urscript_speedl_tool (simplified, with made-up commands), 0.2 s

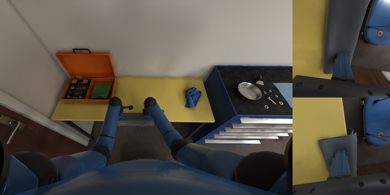R 16 872 376, -4 100 0, 0 0 -100, 0. L -191 872 377, 0 100 0, 0 0 -100, 0. Base. Head 0 57. Camera 887, 0 84 54, 100 0 0

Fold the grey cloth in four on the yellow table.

right: speedl(in_tool([0.003, -0.043, -0.001, 0.00, -0.02, 0.00]), a=5)
right: rq_move(255)
left: speedl(in_tool([0.000, -0.045, 0.000, 0.00, 0.00, 0.00]), a=5)
left: rq_move(255)
set_base([0.000, 0.000, 0.00])
set_head([0.00, 0.00])
